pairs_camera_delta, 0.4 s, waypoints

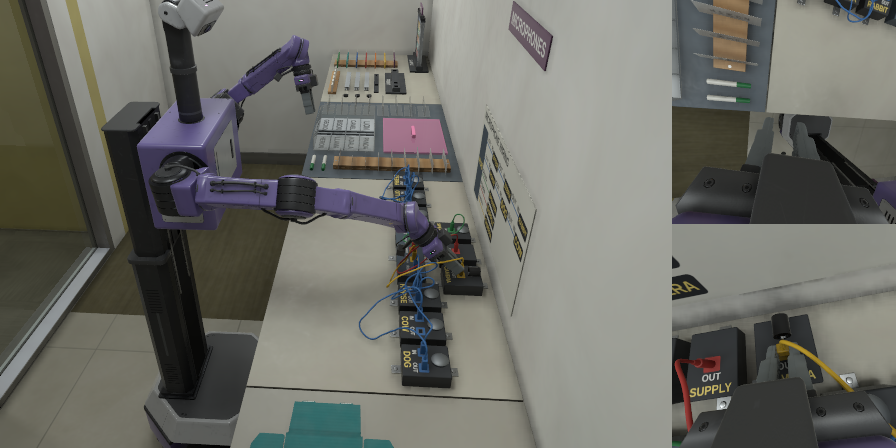R 328 115 1457, 70 63 33, -7 53 -85, 15. L -92 -403 1895, 19 93 32, -12 35 -93, 28. Base. Camera 951, 0 -84 -54

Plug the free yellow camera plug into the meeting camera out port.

R: position x=-1 y=+12 z=+7 rotation rx=+0.0 ry=-0.9 rz=+1.3 grip=-15 | L: position x=+3 y=+1 z=-1 rotation rx=+0.1 ry=-0.1 rz=+0.2 | base forward=+0 left=+0 turn_left=+0.0
